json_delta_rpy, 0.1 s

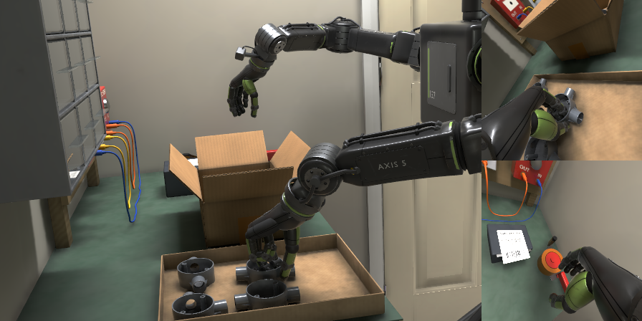R 520 -355 196, -1 1 -100, 70 -71 -1, 50, tips 15 14 124, 21 79 125, 4 79 125, -12 80 122, -28 82 109. L 501 318 27, 0 0 -100, -78 63 0, 2, tips 15 -37 125, 24 -54 126, 6 -55 125, -10 -40 66, -22 -39 59. Base. Camera 559 1201 450, -1 -97 -24, -100 3 -8

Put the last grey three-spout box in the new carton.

{"left": {"position": {"x": -0.1, "y": -0.1, "z": 0.5}, "grip": 0.00, "index": {"index_x": -0.3, "index_y": -1.8, "index_z": -0.1}}}
